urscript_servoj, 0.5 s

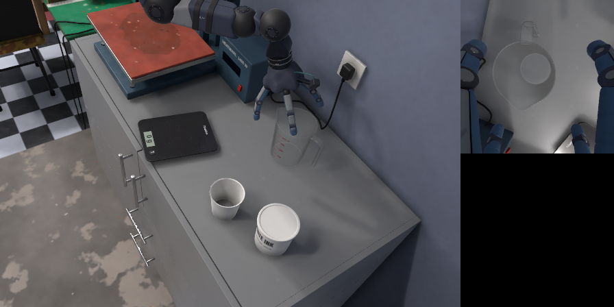R joints -44 17 82 4 -81 159, 352 334 205, 24 22 -94, -44 -84 -31, 150, tips 0 -86 147, 85 0 146, 0 86 146, -85 0 146. Torso joints 616. Base. Camera 884 -286 955, -49 41 -77, 54 84 10
servoj([-0.7747, 0.3046, 1.4386, 0.0648, -1.4096, 2.7813])
rq_move(0)
set_thumb([0.000, -0.086, 0.147])
set_index([0.085, 0.000, 0.146])
set_middle([0.000, 0.086, 0.146])
set_ring([-0.085, 0.000, 0.146])
set_torso([0.616])
set_base([0.000, 0.000, 0.0000])

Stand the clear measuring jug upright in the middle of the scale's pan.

servoj([-0.8084, 0.3617, 1.3779, 0.0148, -1.4096, 2.8913])
set_index([0.086, 0.000, 0.146])
set_ring([-0.085, 0.000, 0.147])
